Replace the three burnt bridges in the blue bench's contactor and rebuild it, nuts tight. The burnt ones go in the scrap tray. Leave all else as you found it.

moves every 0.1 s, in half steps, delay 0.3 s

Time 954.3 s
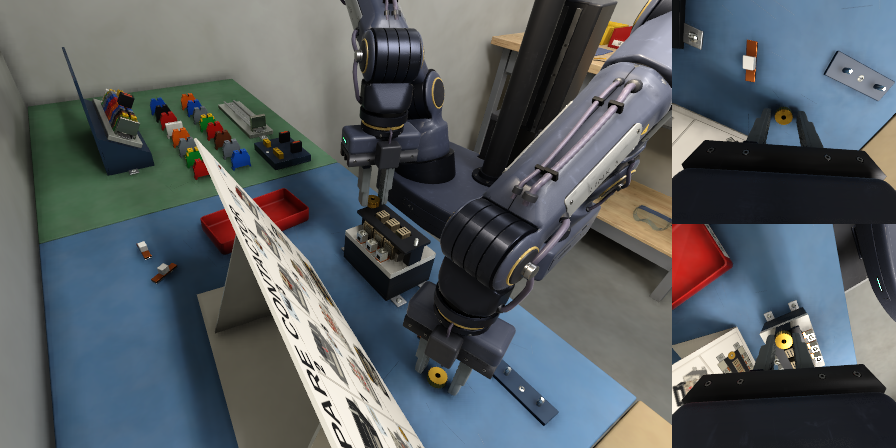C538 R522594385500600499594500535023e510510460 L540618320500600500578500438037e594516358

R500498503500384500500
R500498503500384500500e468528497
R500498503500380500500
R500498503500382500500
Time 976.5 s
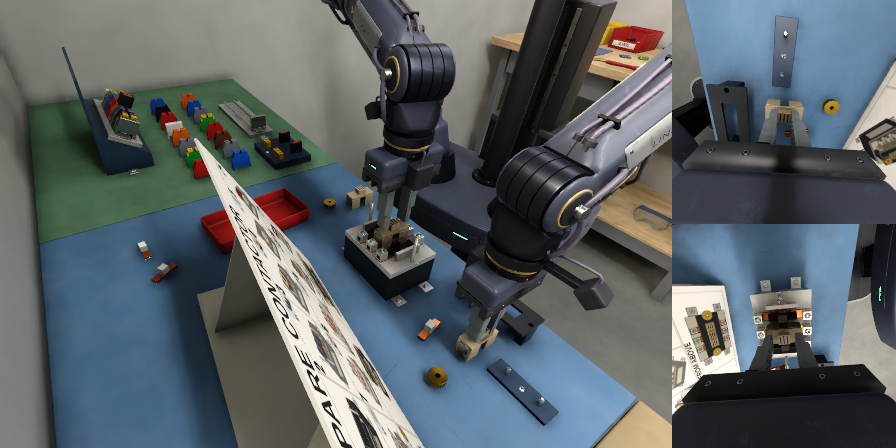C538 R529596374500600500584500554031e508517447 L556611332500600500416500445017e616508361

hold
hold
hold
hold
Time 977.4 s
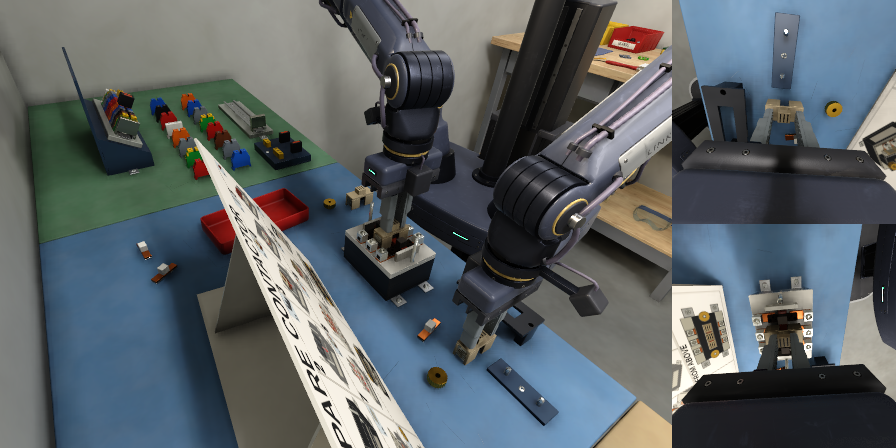C538 R529597374500600501584500554017e507518446 L556613333500600500416500445031e615509360

R500470503
R502448501
R498434506
R484440523
R464458543
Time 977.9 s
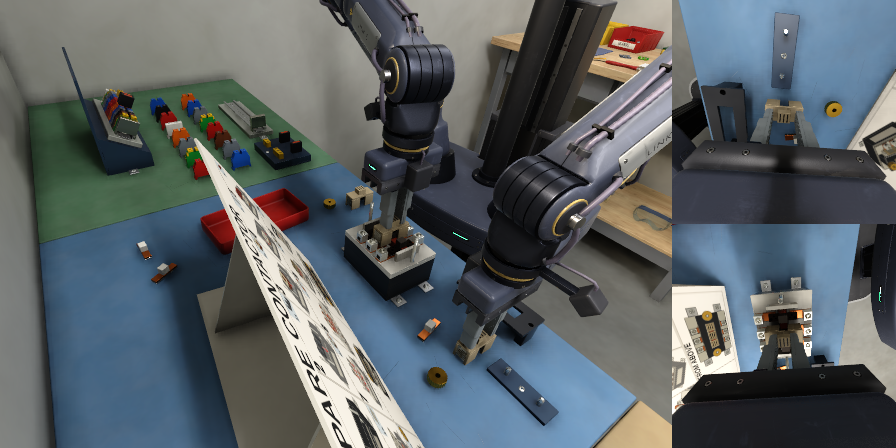C538 R529594374500600501584500554017e507518447 L556613333500600500416500445031e615509360

R440482566
R427506581500498500500
R420534588e480492582
R422558584e482500573
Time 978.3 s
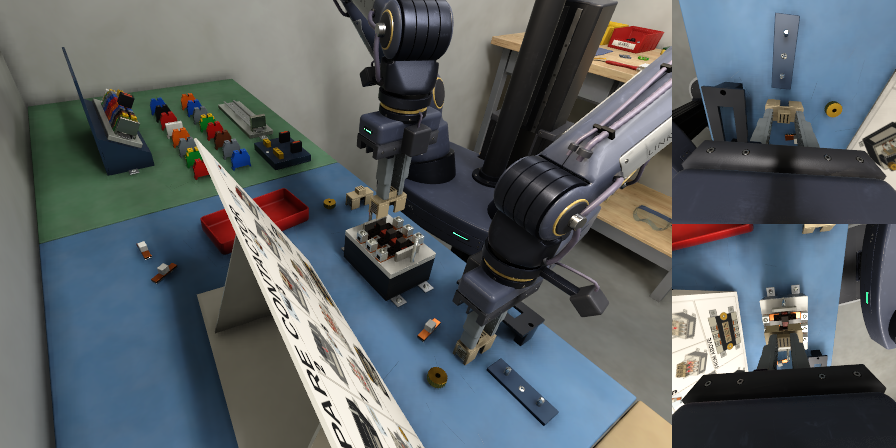C538 R525583378500600500584500554017e508514454 L556613333500600500416500445031e615509360

R438570569e485504548
R453572555e485508531
R475554528
R492536511
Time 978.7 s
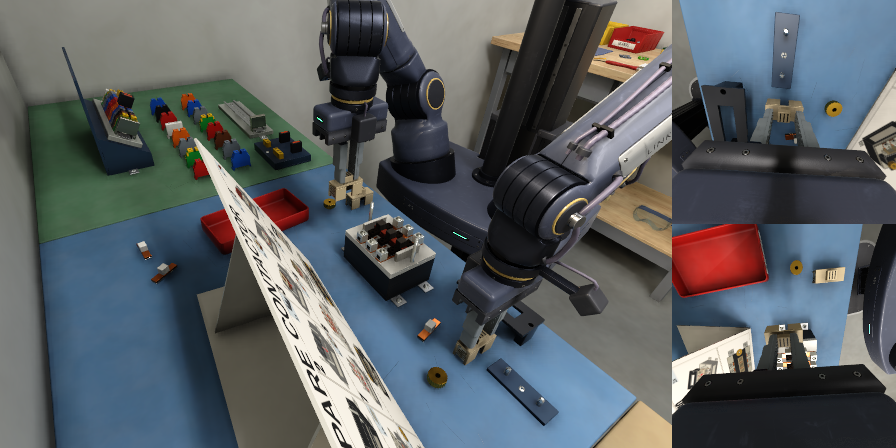C538 R508589395500600500584500554017e505511471 L556613333500600500416500445031e615509360

R500516503
R502504501
hold
hold
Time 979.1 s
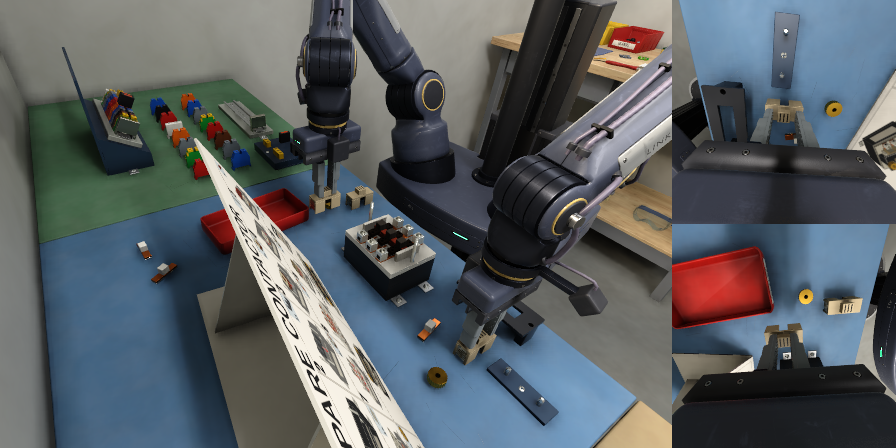C538 R501602403500600500584500555017e502513475 L556613333500600500416500445031e615509360

R502514501
R502532501
R502538501
R500534500
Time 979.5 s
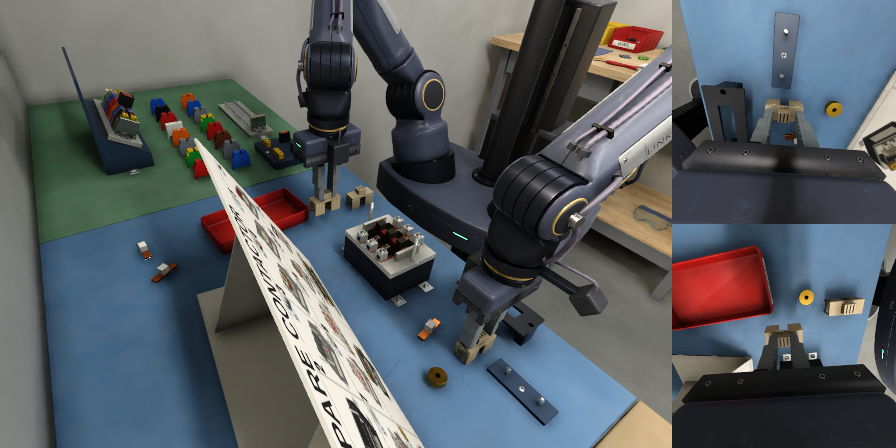C538 R501603403500600500584500554017e502513475 L556613333500600500416500445031e615509360

R502524501
R502514501
R502506501
R502504501499500502514
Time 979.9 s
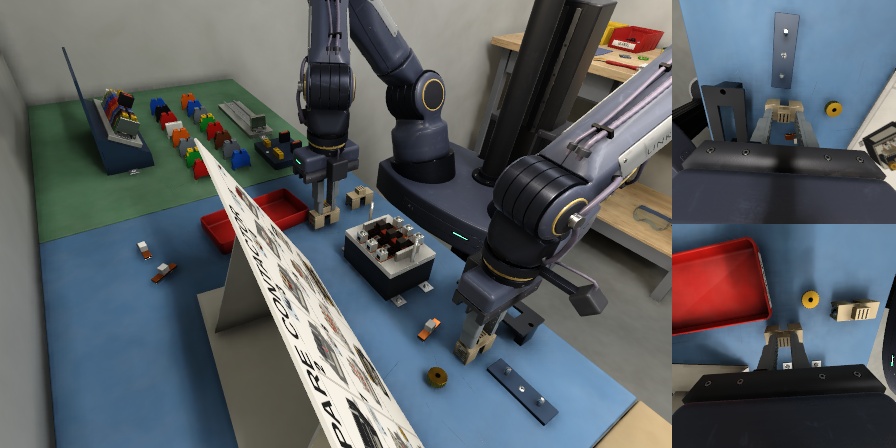C538 R501611402500600500584500554017e499516472 L556613333500600500416500445031e615509360

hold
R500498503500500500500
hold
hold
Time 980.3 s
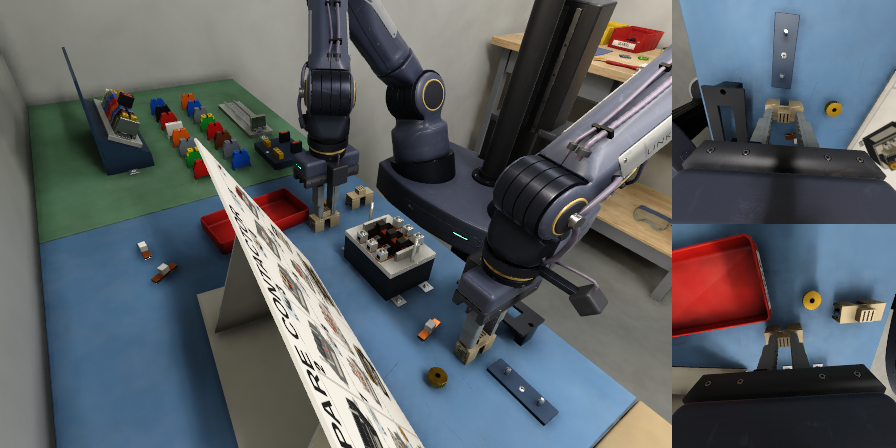C538 R502613402499600500584500554017e499516471 L556613333500600500416500445031e615509360

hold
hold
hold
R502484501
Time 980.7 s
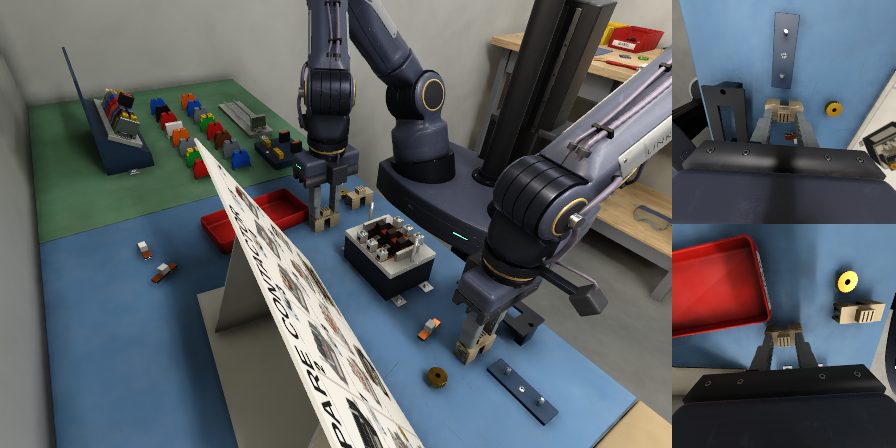C538 R501613403500600500584500554031e499516471 L556613333500600500416500445031e615509360

R503464500
R513438489
R525420476500500500496
R544414453
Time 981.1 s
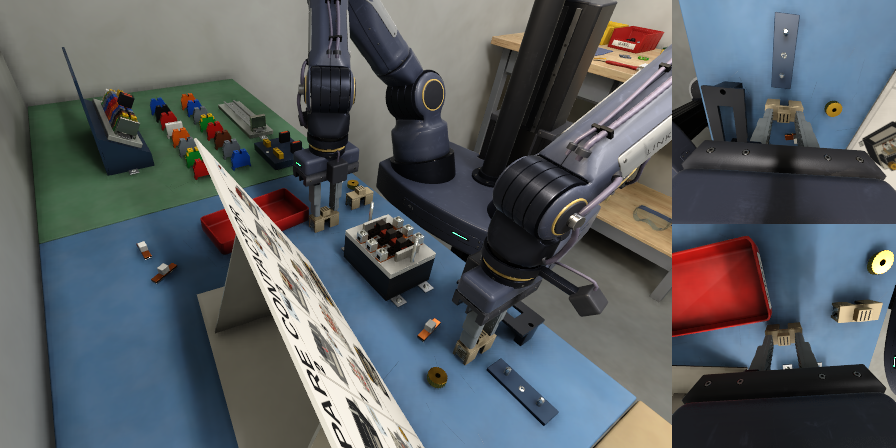C538 R501610403500600500584500554031e499516472 L556613333500600500416500445031e615509360

R562424431
R575454421
R576484419e504520416
R574502418
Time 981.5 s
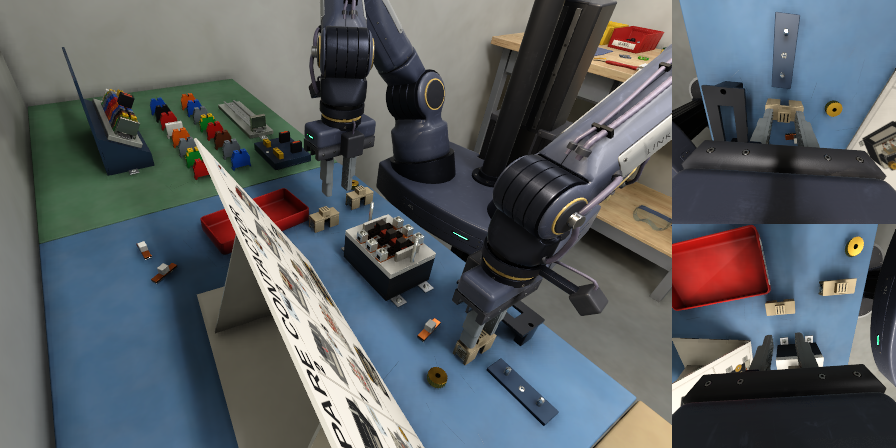C538 R508594395500600500584500554031e504512471 L556613333500600500416500445031e615509360

R573512422 L502498501
R560516437
R543516457
R524512478
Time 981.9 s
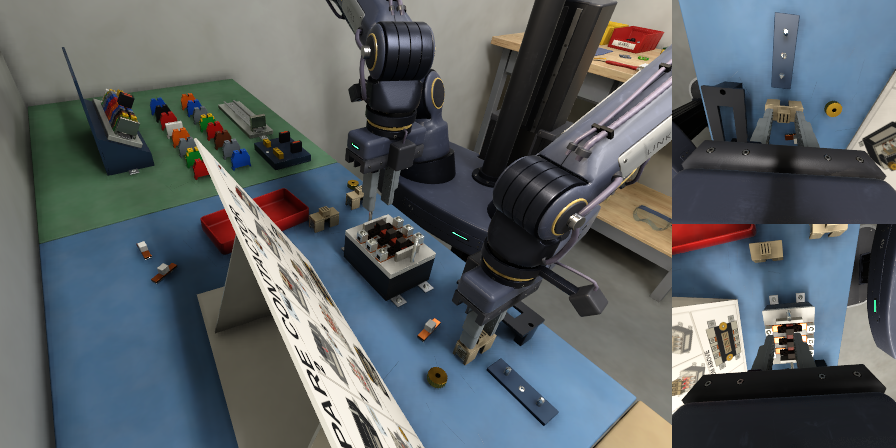C538 R525591377500600501584500554027e506515453 L556613333500600500416500445031e615509360

R507508493
hold
hold
hold
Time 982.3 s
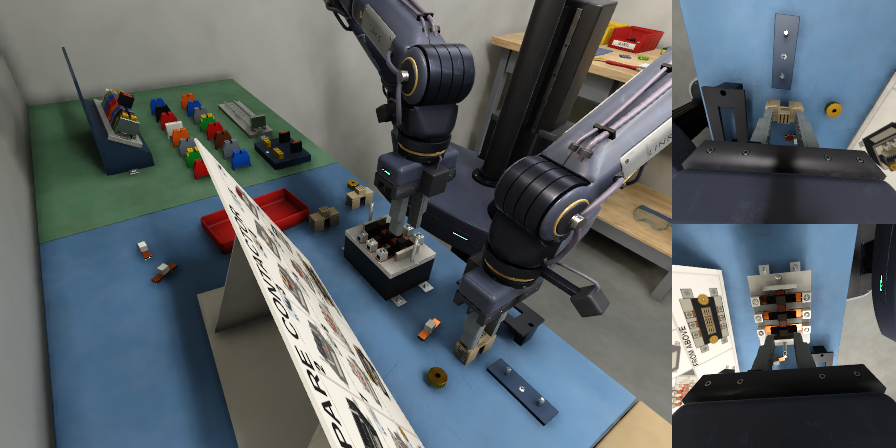C538 R533594368500600501584500554027e510519441 L556613332500600500416500445031e615509360

R500512503
R499524504
R499528504
R500524503
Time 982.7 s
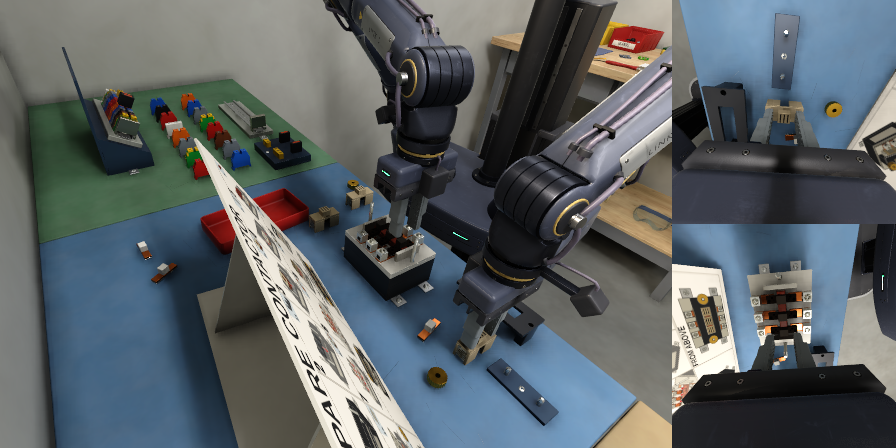C538 R533595368500600500584500554027e510519441 L556613333500600500416500445031e615509360

R500518503
R500512503500502500483
R499506502
hold
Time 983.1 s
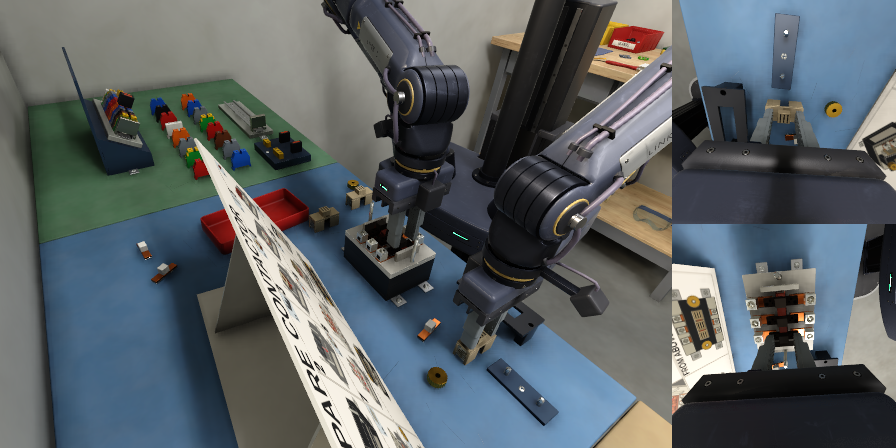C538 R533600368500600500584500554027e509521440 L556613332500600500416500445031e615509360

R500500503
hold
hold
R502500501498500499496
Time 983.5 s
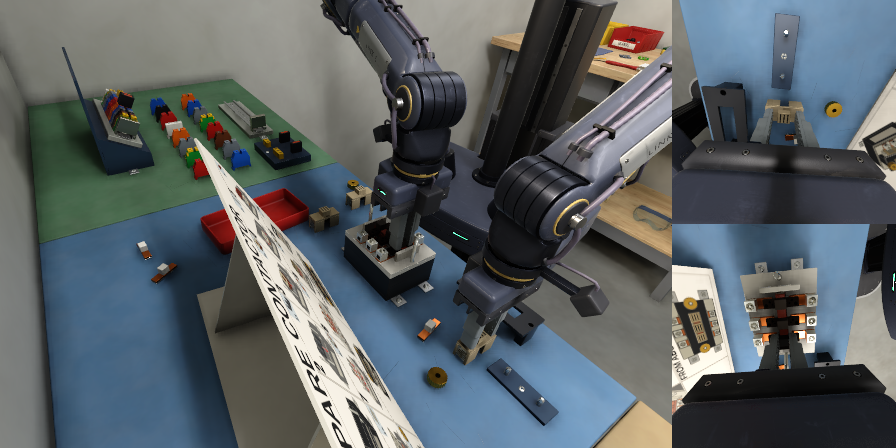C538 R532602368500600500584500554013e509521439 L556613333500600500416500445031e615509360

hold
R500500503
hold
hold
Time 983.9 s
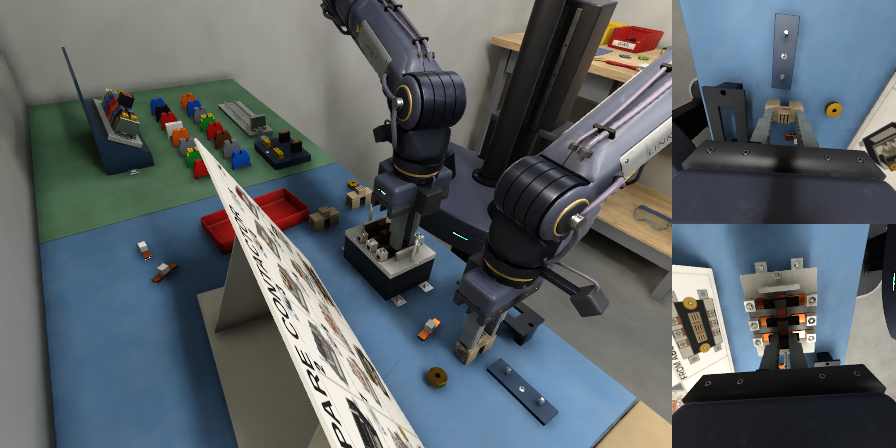C538 R532602368500600500584500554013e509521440 L556613333500600500416500445031e615509360

R500486503 L500482503
R500468503 L500470503
R499450504 L496474505500498500500
R490442510500498500500 L487486508500492500496
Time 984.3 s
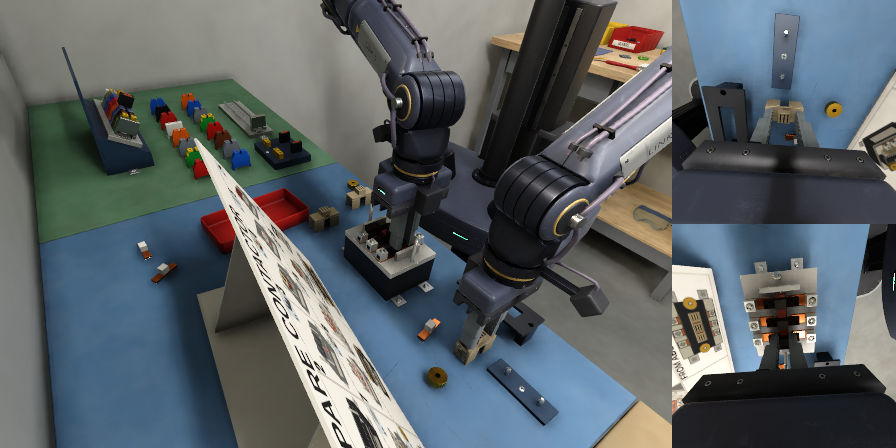C538 R532602368500600500584500554013e509521440 L556613333500600500416500445031e615509360

R466456527e485490534 L462496522500476500500
R442476547500496500500 L440498536500464500500
R423492563500494500500 L439498537498472499500
R412498570500494500500 L453498528500486500500
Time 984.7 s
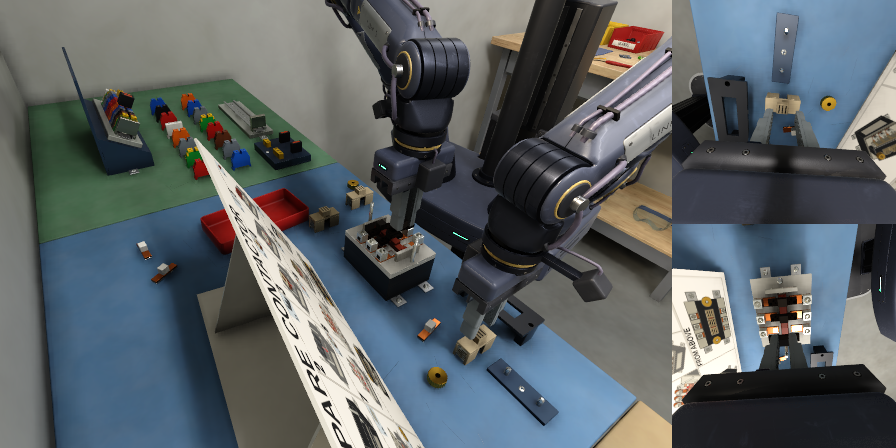C538 R531591370500600500584500554013e510518443 L554608334500600500419500441031e616508361

R409500572502494501500 L477498515
R409500572502494501500
R411504572500494500500
R409514572500494500500
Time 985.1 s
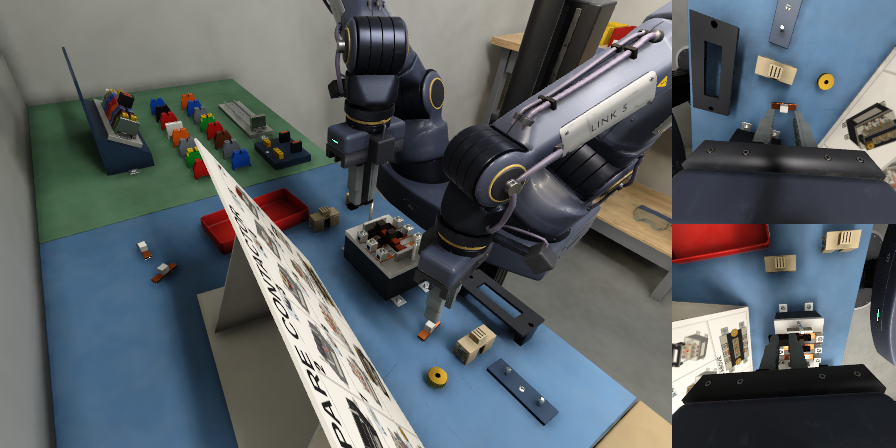C538 R513590383500600500582500558013e504515457 L542608340500600500431500428027e607509361

R407532574e482508556
R412548570
R427558561
R446558545499498502500
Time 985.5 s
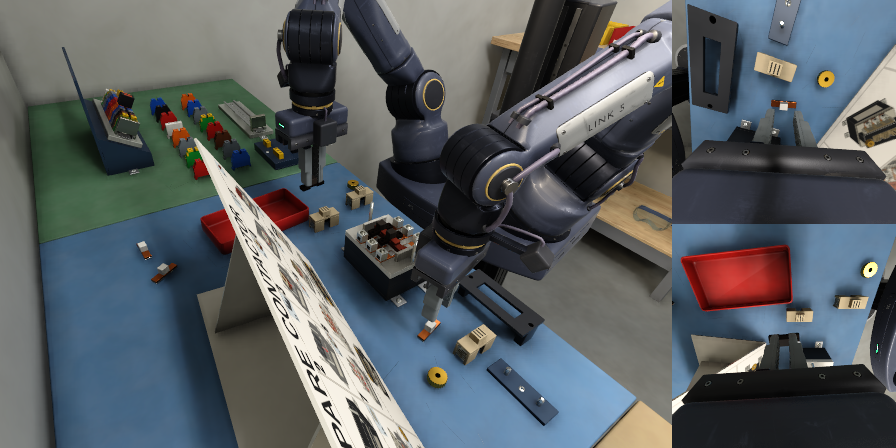C538 R493592398501600500579500561013e501514473 L542608340500600500430500428027e606509361

R471544523
R491528509
R502512501
hold
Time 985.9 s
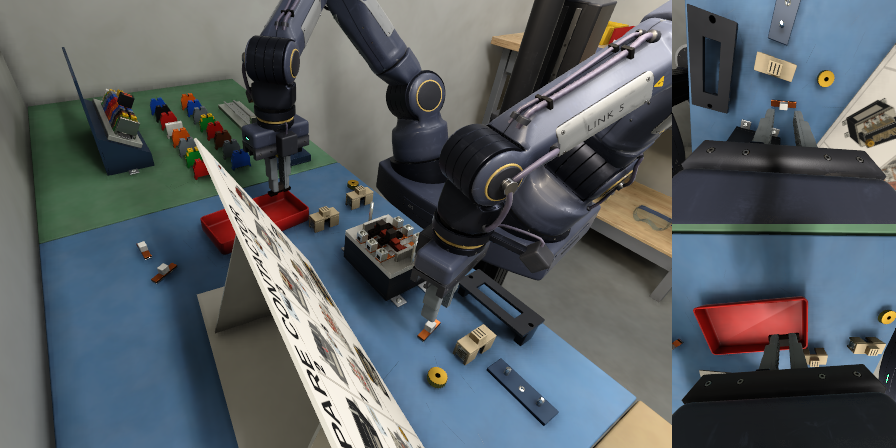C538 R478605410500600499579500562013e497517481 L542608340500600500430500428027e606509361

R502498501
hold
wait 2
L502500501
L503500500
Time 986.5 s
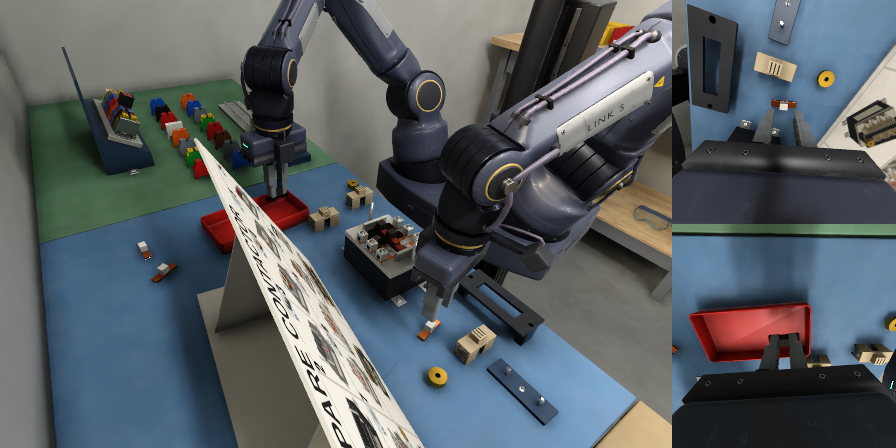C538 R478607410500600499578500562013e496518480 L542608340500600500430500428027e606509361

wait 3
R502514501 L500514503
R502532501 L500532503
R502538501 L502540501
R503534500 L502536501
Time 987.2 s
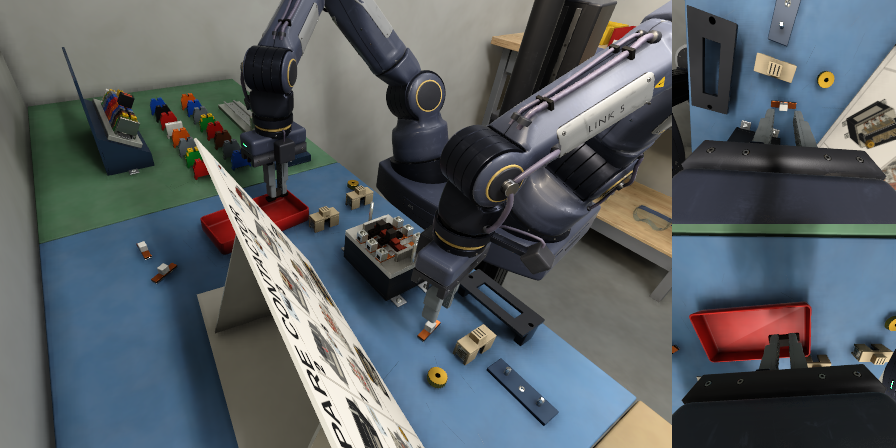C538 R478607410500600499578500562013e496518480 L542608340500600500430500428027e607509361

R503524500 L502524501
R502516501 L502516501497500500483
L502508501
R502502501500500500514 L502502501500500500500
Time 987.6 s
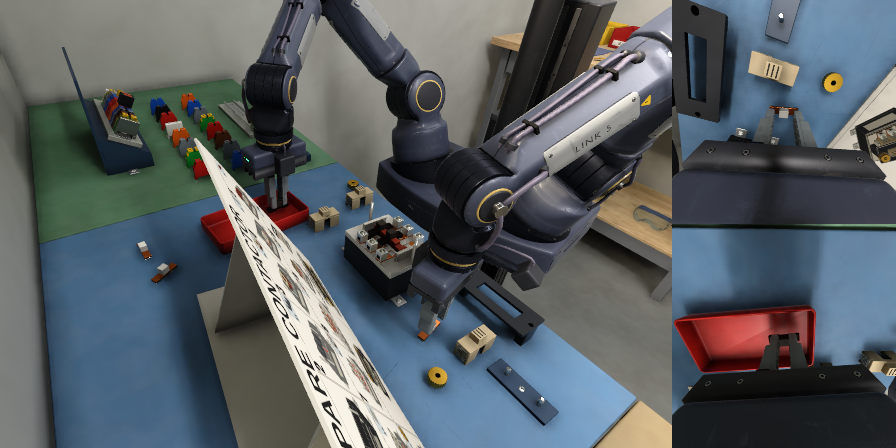C538 R478615410500600499579500562013e494520479 L542616340500600500430500428027e603512359

hold
R502500501
hold
hold
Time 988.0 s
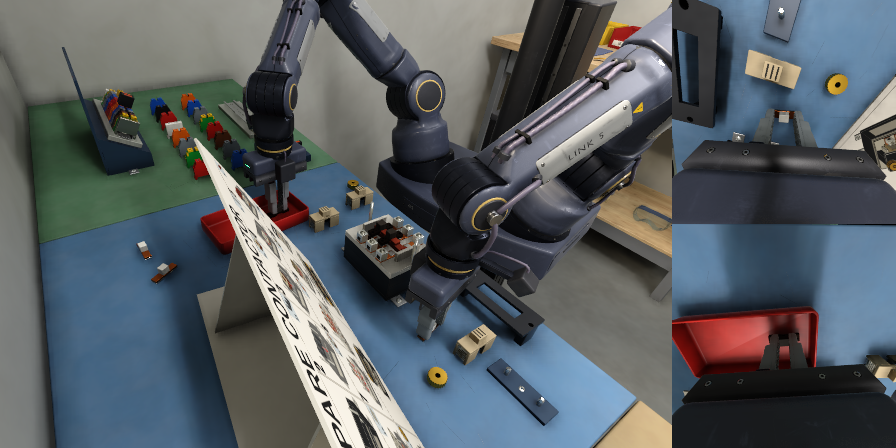C538 R478617410500600499578500562013e493521478 L542618340500600500430500428024e602512358

L502498501500500500496
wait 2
L502486501
L502468501
L502444501
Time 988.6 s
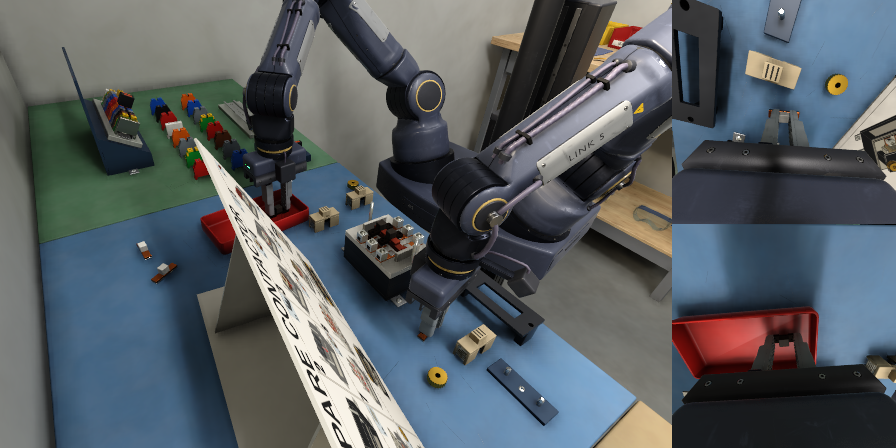C538 R478617410500600499578500562027e493521478 L542618340500600500430500428013e602512358

L499424504
L494412518500504500500
L490412537500512500500
L480420565500520500500
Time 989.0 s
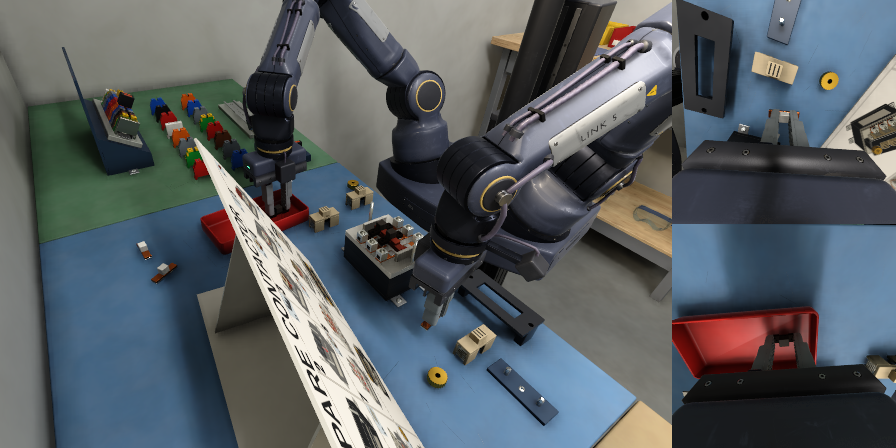C538 R478617410500600500578500562027e493521478 L542609340500600500430500428013e605510360

L472432586500526500500
L470458597500526500500
L472486591500520500500
L481520568
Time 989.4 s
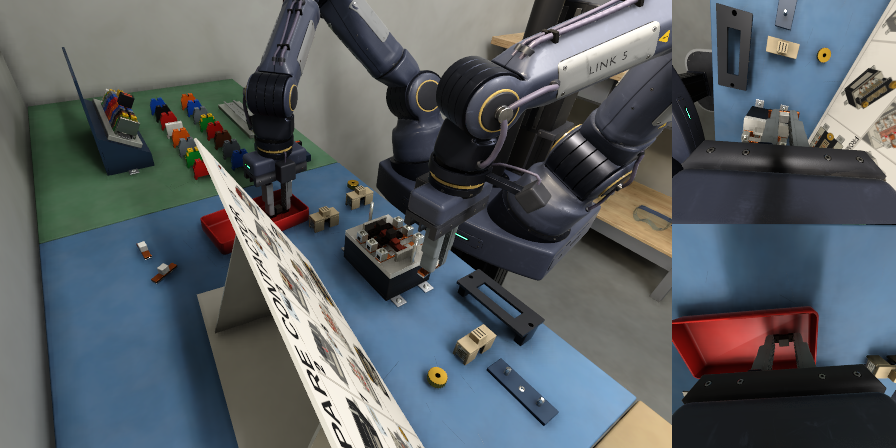C538 R478617410500600500578500562027e493521478 L538591350500600500423500436013e610506366

L489542539
L496546516
L499538504
L502522501
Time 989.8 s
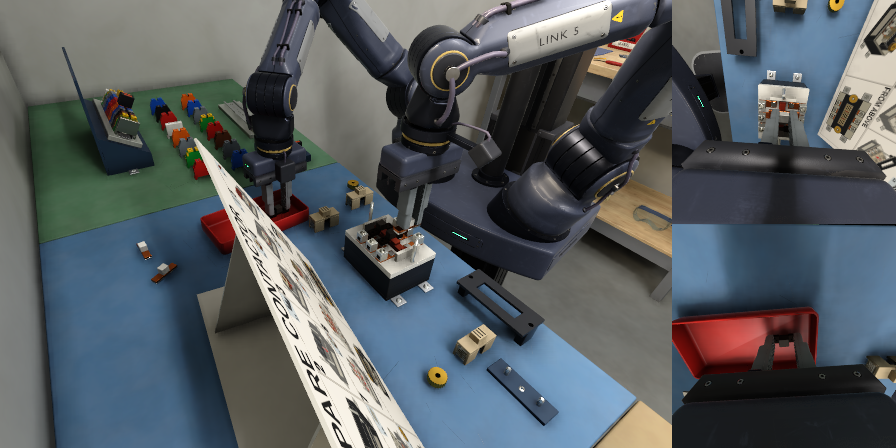C538 R478617410500600499578500562027e493521478 L533591367500600499416500446013e607504370

hold
hold
hold
L503500500
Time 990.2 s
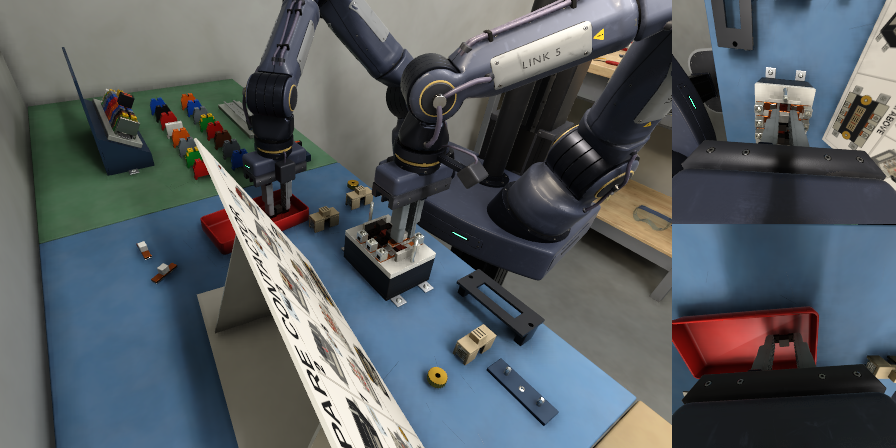C538 R478617410500600499578500562027e493521478 L532598368500600500416500445013e604506369

L503502500
L503504500
L502506501
L502508501
L502508501
L502508501
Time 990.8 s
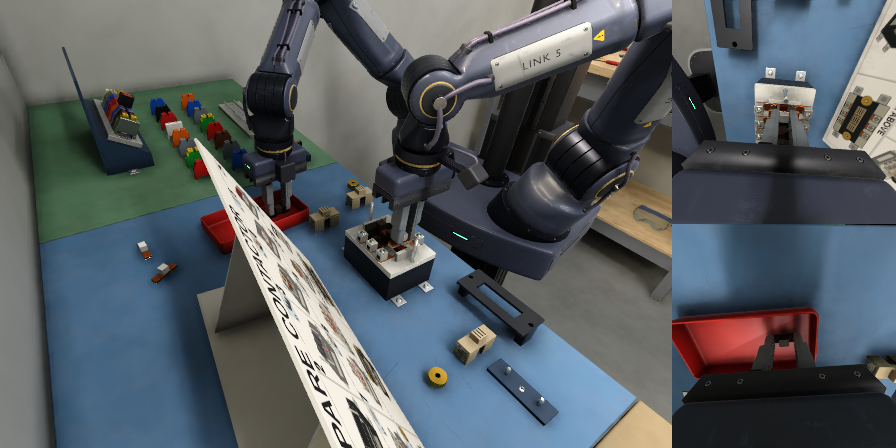C538 R478617410500600499578500562027e493521478 L533599368500600500416500445013e604506368

L503508500
L503508500
L502506501
L502504501
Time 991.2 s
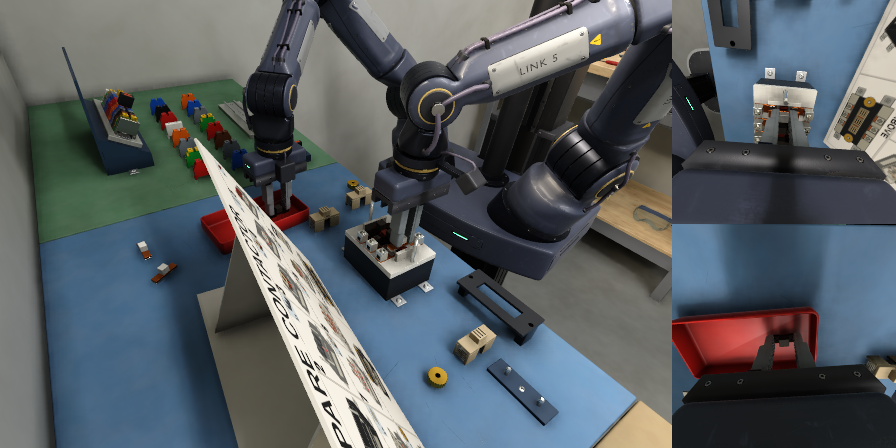C538 R478617410500600499578500562027e493521478 L532601368500600500416500446013e603506368

hold
hold
L502498501
hold
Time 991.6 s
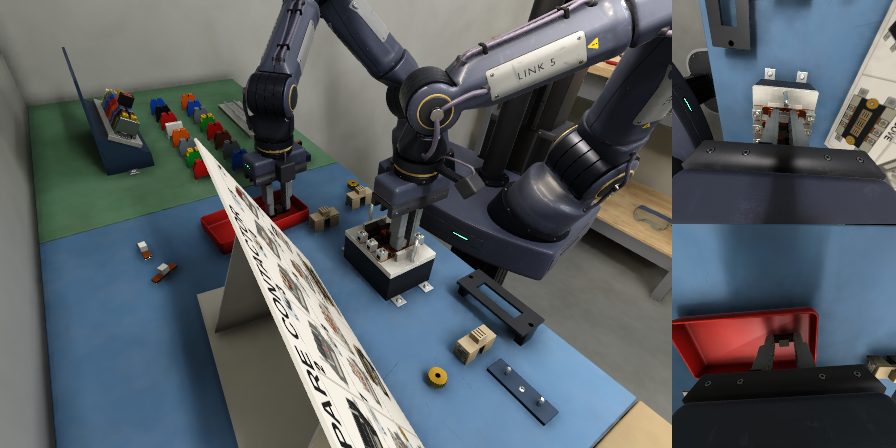C538 R478617410500600499578500562027e493521478 L533602368500600500416500445013e602506368

hold
hold
L502500501500500500514
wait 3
L503498500
hold
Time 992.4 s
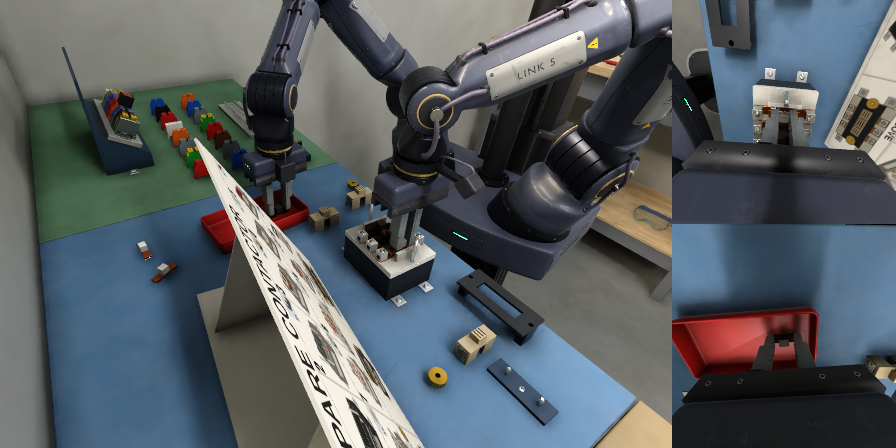C538 R478617410500600499578500562027e493521478 L533602368500600500416500445017e602506368

R502494501 L502492501
R502482501 L502480501
R508462496500502500500 L503472500
R521440485 L505476496
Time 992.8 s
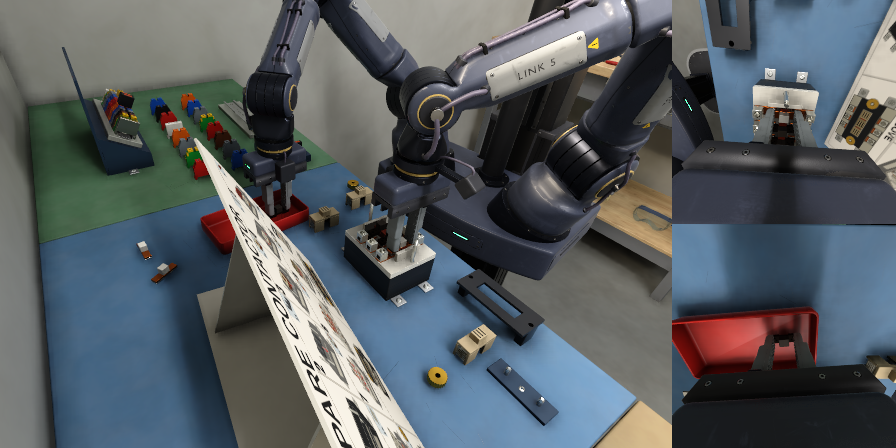C538 R478617410500600499578500562027e493521478 L533602368500600500416500445027e602506368

R540424472502502501500 L513486485
R568418453502504501500 L530494458
R588426440500506500500 L546498432
R595442433500508500500 L556500415
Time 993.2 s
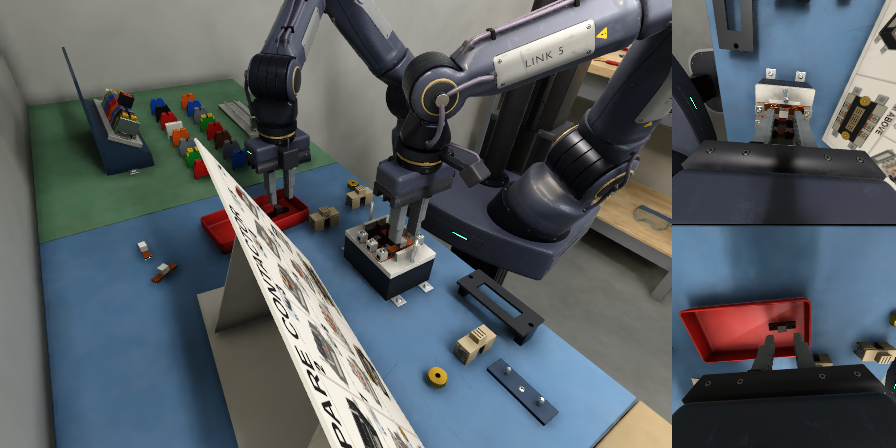C538 R480608408500600500579500561027e496518479 L533597367500600500416500446027e604506369

R597462434500508500500 L562500407500502500500
R598482433500506500500 L563500402
R597496434500506500500e507512429 L556500415500500500500
R595500433 L542498439
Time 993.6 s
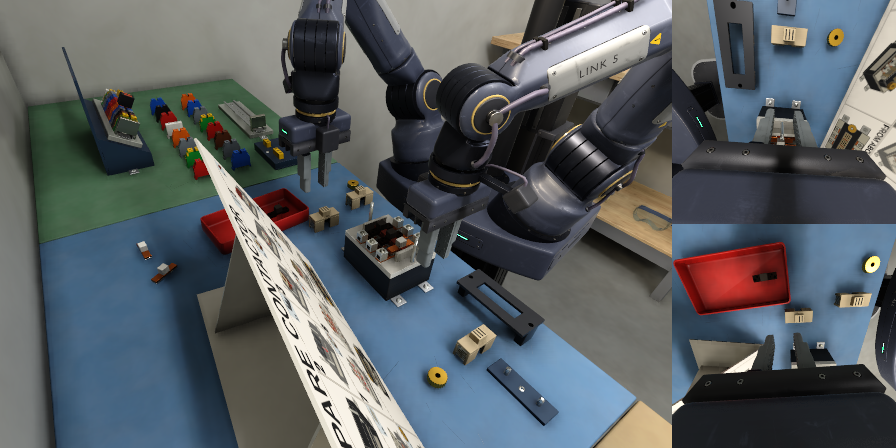C538 R499593395500600500582500557027e502514472 L543597352500600500416500446027e612505367

R588500440 L526498464
R573498449 L512498487
R551502467498502499500 L503498500
R525510486
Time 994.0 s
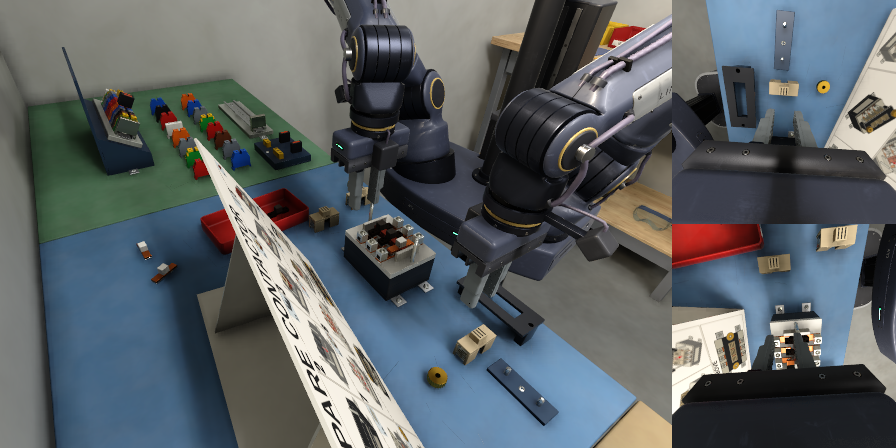C538 R520592380499600500584500554027e505515457 L554597335500600500416500446027e619505365

R507514497
R502508501
hold
hold
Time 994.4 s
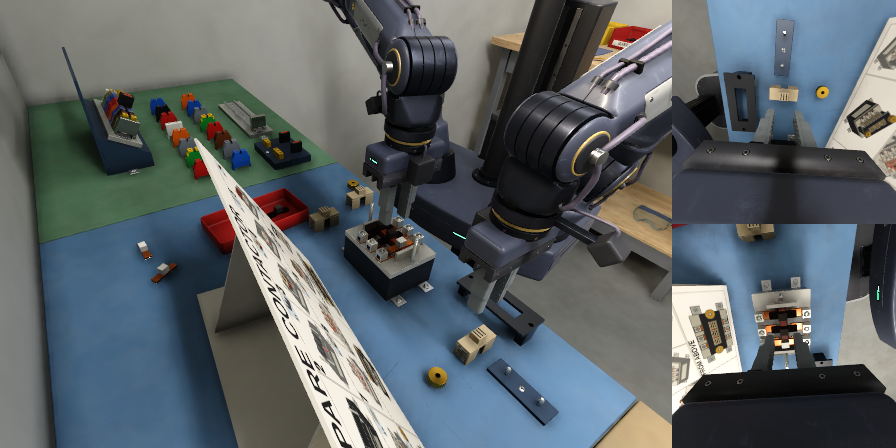C538 R529594374500600500584500554027e508517447 L555597334500600500416500446027e619506365

hold
hold
L499498502
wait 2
L500498503
hold
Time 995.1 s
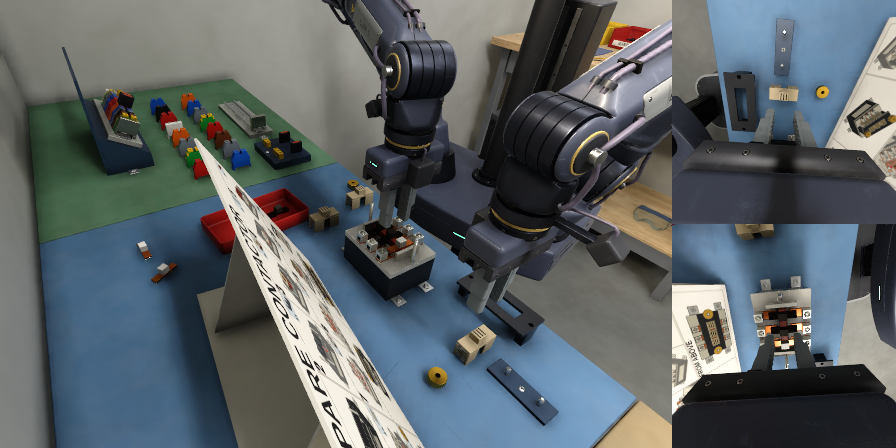C538 R529594374500600500584500554027e508517447 L554597334500600500416500446027e619506365

hold
R499512502
R499526502
R500528503
R502522504
R500516503
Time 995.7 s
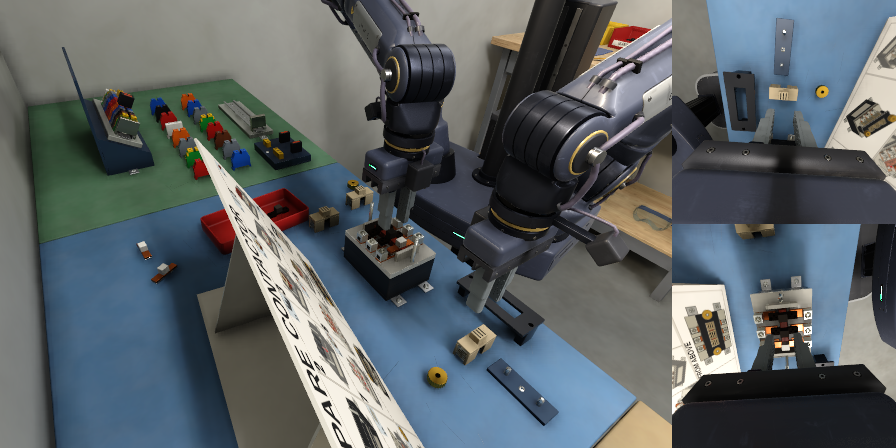C538 R529596373500600500584500554027e508517447 L554597335500600500416500446027e619506365

R499512502500500500483
R499508502
hold
hold
